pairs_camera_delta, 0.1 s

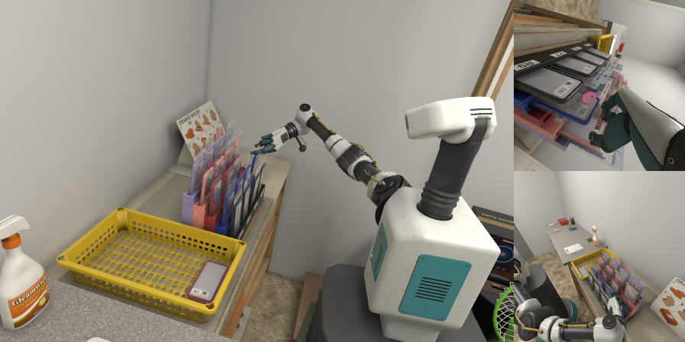R 0 -92 1409, -94 20 27, -14 49 -86, 38, tips 14 22 124, 21 42 64, 2 108 125, -10 38 59, -21 38 54. Base. Camera 1650, 13 -88 -45

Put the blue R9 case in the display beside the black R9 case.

position x=-1 y=+6 z=+2 rotation rx=-0.9 ry=+1.7 rz=-3.6 grip=-15 thumb thumb_x=+0 thumb_y=+8 thumb_z=-1 index index_x=+0 index_y=+0 index_z=+0 middle middle_x=+1 middle_y=-8 middle_z=+1 ring ring_x=+0 ring_y=+0 ring_z=+0 little little_x=+1 little_y=+0 little_z=+0 | base forward=+0 left=+0 turn_left=+0.0
